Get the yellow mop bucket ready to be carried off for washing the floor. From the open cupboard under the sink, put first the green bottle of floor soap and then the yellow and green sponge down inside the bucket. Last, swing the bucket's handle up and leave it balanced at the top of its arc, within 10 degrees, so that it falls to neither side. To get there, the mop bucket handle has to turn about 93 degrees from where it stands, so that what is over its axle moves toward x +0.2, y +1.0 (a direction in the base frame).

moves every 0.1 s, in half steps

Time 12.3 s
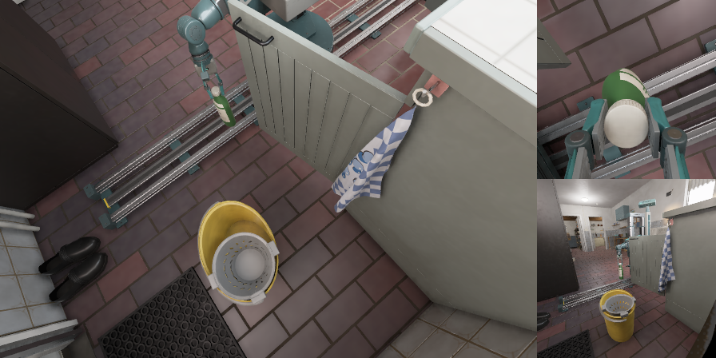C570 R431690410508595471403500474032e448632445

B500432499
B500431499
B500430499
B501431499
B501432499
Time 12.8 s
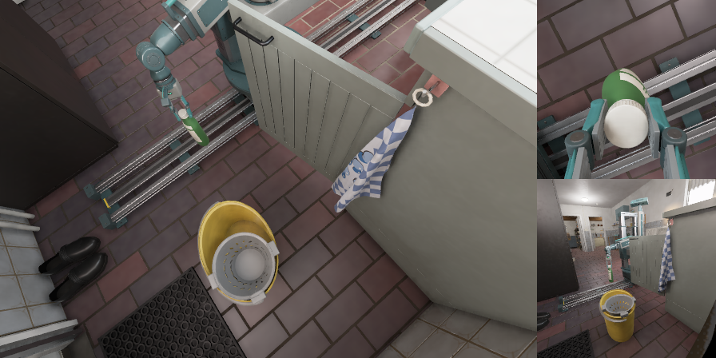C570 R401690386508595471403500474032e418632422

R501496501499502501500 B500435500
B500439500
B500444499
R500496500500500500500 B500450499
B501456499
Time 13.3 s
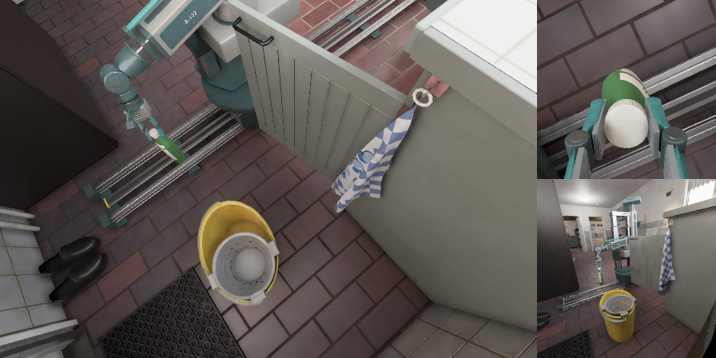C570 R376690367507595470403500475032e392632402

B501463500
B500470500
B500478500
B500486500
hold
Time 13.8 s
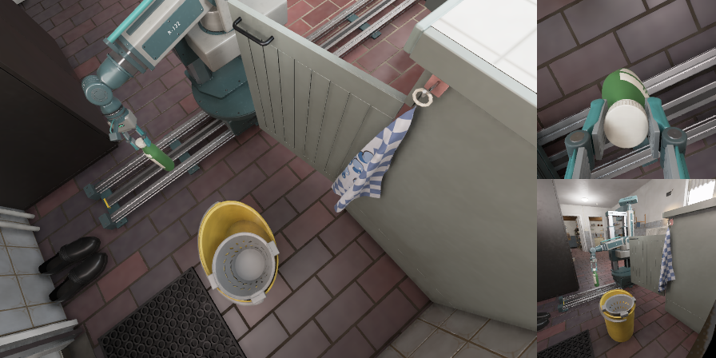C570 R366690359507595470403500475032e380632393

hold
hold
R511492489500494500500 B500499500
R524486473500486500500
R546476453500476500500
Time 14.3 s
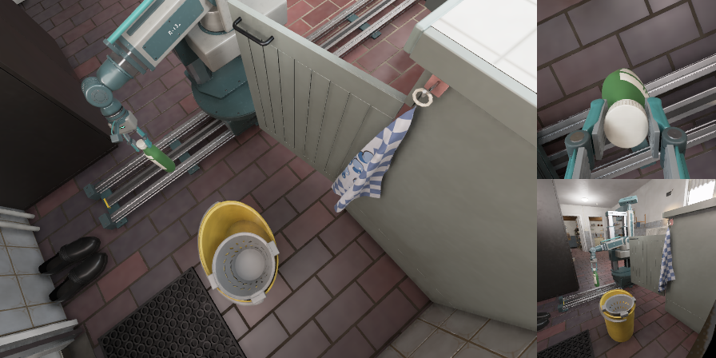C570 R369689357509595471405500470032e381631391

R563468436500468500500
R577464422499462499500
R582462415499458499500
R586460414499458499500
R586460414499456499500
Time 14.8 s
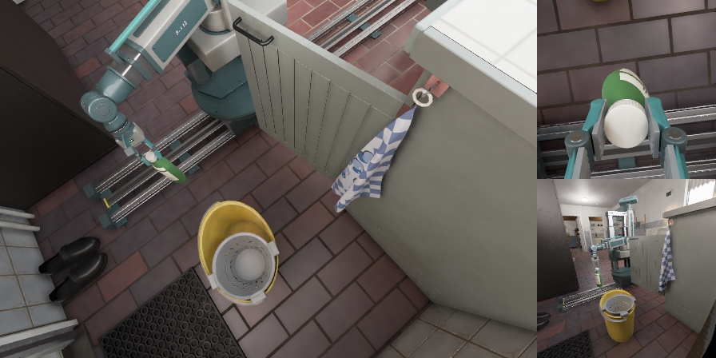C570 R386681339517595475417500443032e390625375

R586460414499456499500
R585460412499456499500
R585460412499456499500
R586460414499456499500
R586462414499458499500
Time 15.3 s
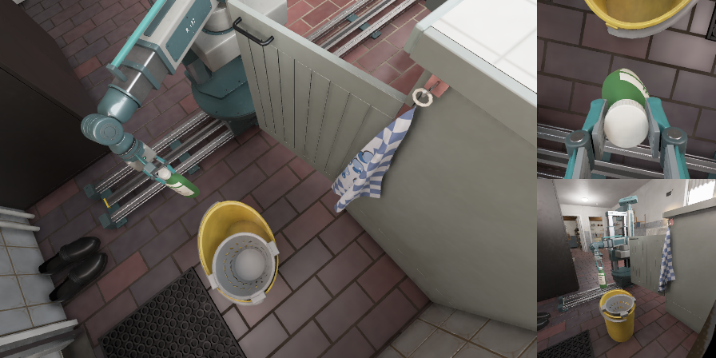C570 R405673320525595483441501419032e400619354

R585462415500458500500
R583462416500458500500
R582462415497458500500
R583464416499458499500
R585464415499458499500
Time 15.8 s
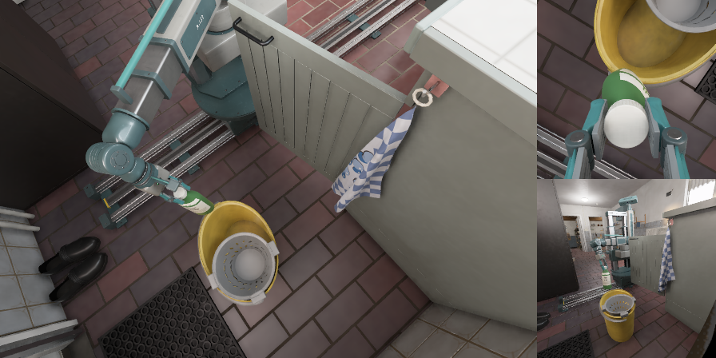C570 R422666303528595490467500406032e413613332

R583464416499460499500
R576466423499462499500
R560472439499470499500
R543478455499478501500
R523486475499488501500
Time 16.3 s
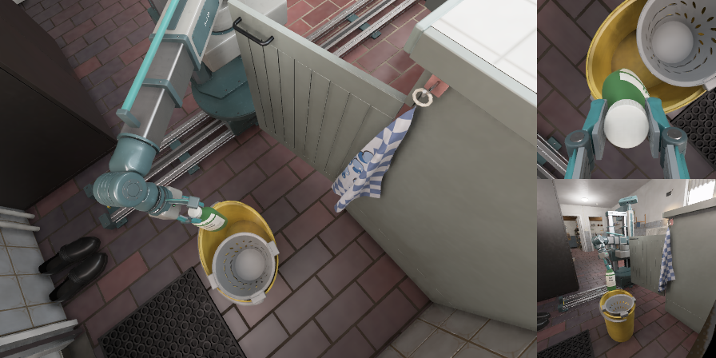C570 R438660286530595498494500400032e425607313

hold
hold
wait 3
R500498503
hold
hold
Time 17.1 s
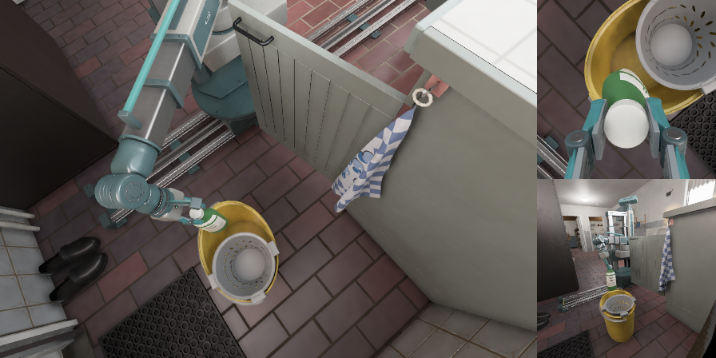C570 R439660286530595498495500400032e426607312

hold
R494512497
R490532496501502499500
R489562497
R493586498
R497604500
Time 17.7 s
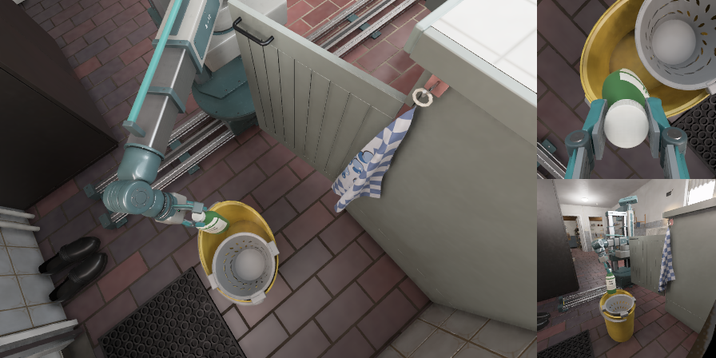C570 R438670286530595499494500400032e424616311

R500610500
R500610500
R500610500
R500610500500502500500
R499608499500504500500
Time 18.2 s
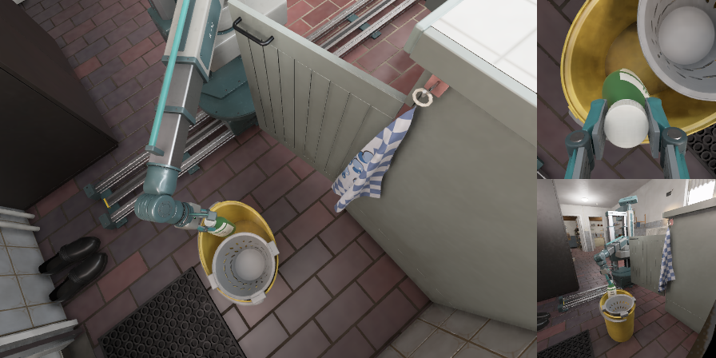C570 R438696285530595498494500400032e424638311

R499602493500514500500
R497592483500526500500
R496580476500536500500
R496568473501540501500
R495558472501542501500
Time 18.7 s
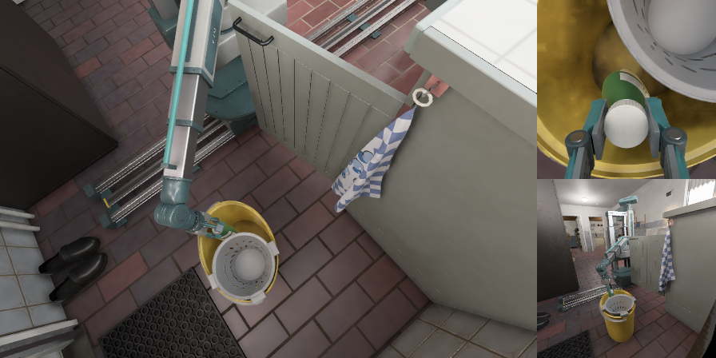C570 R437717282530595492475500403032e424656310

R496550470500544500500
R496542470500544500500
R496534470500544500500
R495530472500542500500
R495530474500540500500
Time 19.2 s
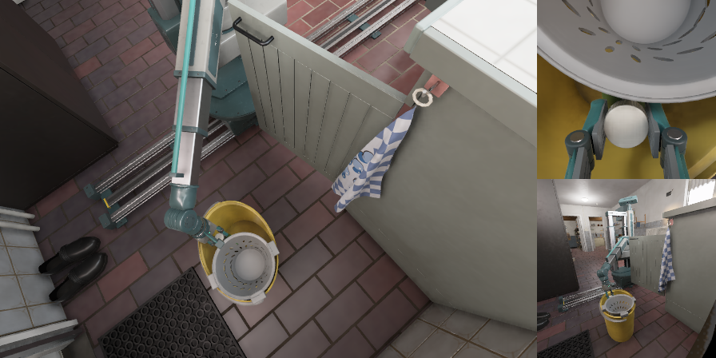C570 R436727275525595483444500417032e426665308

R496530479500534500500
R497528480500528500500
R497528483500522500500
R499530487500518500500
R499528490500516500500
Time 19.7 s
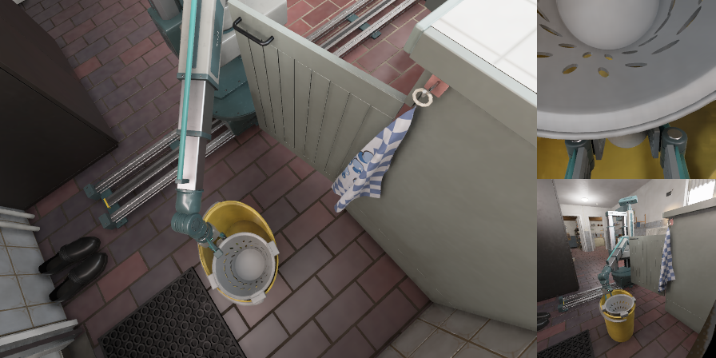C570 R436734271521595478428500431032e427671306

R499522490500514500500
R497518491500514500500
R499514493500512500500
R499508496
hold
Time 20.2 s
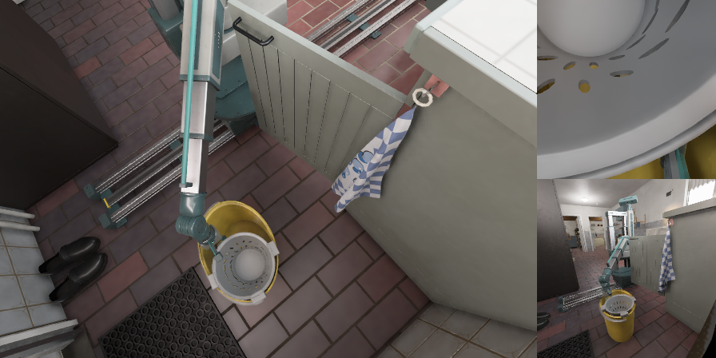C570 R436739269519595476421500438032e428676305

R500500500
hold
hold
R500496500
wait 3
R500500500500500500515
hold
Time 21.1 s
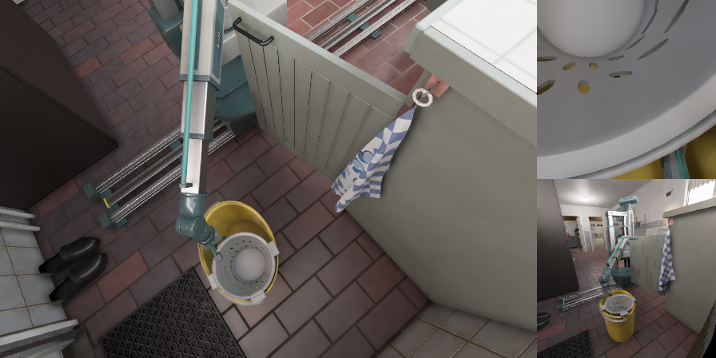C570 R436739269519595476421500438032e428676305

hold
hold
hold
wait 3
R496486504
R494468508
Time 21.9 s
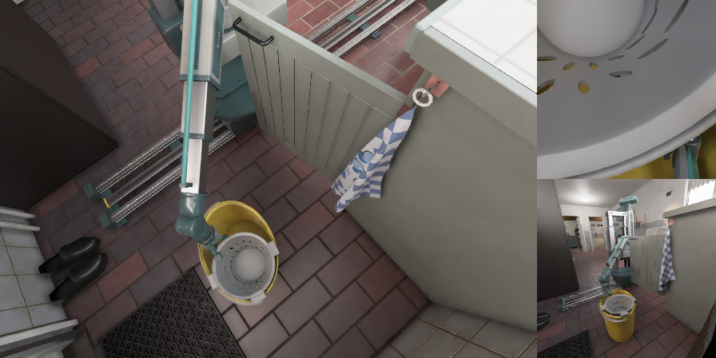C570 R435739269519595476421500438047e428675305

R491448514
R490436515
R484420518
R483408522
R485394528501504499500
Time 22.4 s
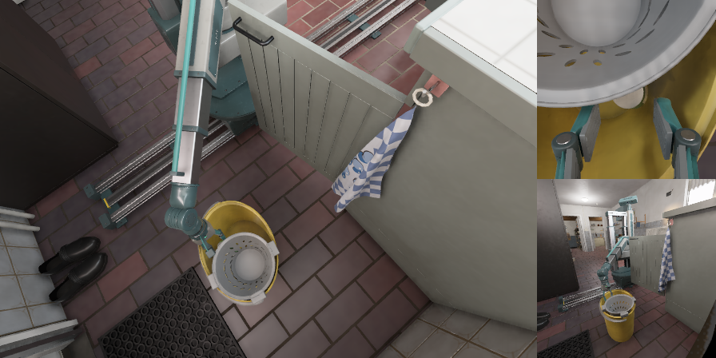C570 R433723273519595476421500438047e426662310

R492390535501506496500
R505386545503510494500
R516384554504512493500
R526384561504516493500
R534386564504516490500
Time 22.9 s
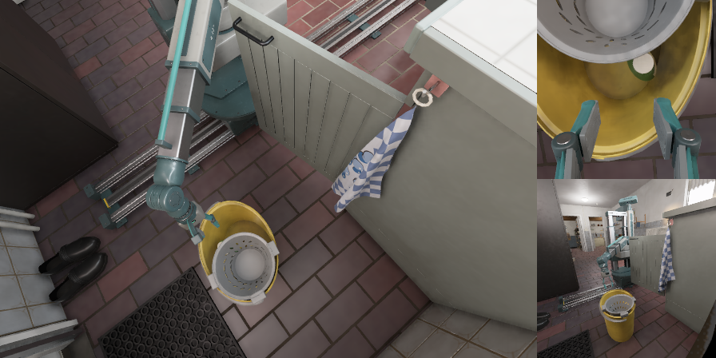C570 R434698283521595477417505445047e426640320

R540388567504516490500
R543390570504516490500
R546392570506516492500
R547394571506516492500
R549396570507516490500
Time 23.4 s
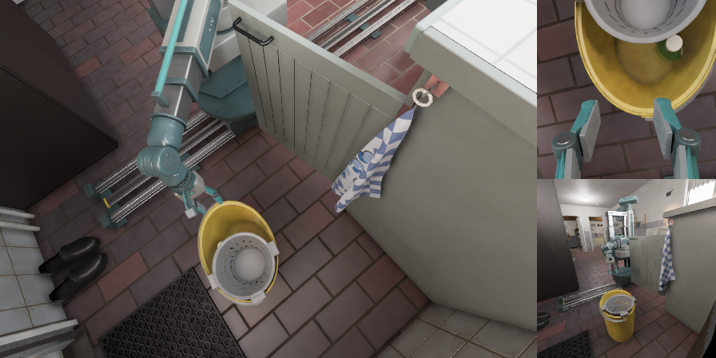C570 R442676297524594477412511455047e433619336

R550396571507516490500
R550396571507516490500
R551396573504516490500
R553396571504516490500
R553396571507516490500
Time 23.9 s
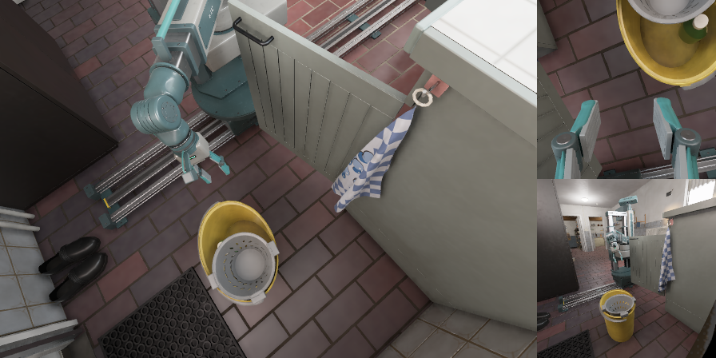C570 R453652313527594478408519467047e440600351

R554396570507514490500
R554398570507514490500
R556398571506516492500
R558400572507516493503
R563400570507516493500
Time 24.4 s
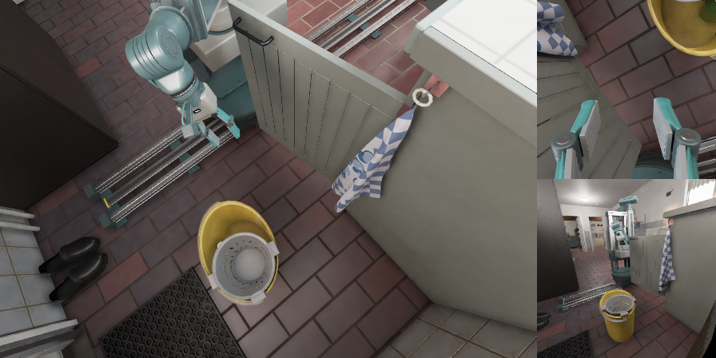C570 R466627330530593479406526481048e448583366

R567404569507516493504
R574408568509518494500
R580414568509518497503
R588422565507518499500
R598430564508518500500
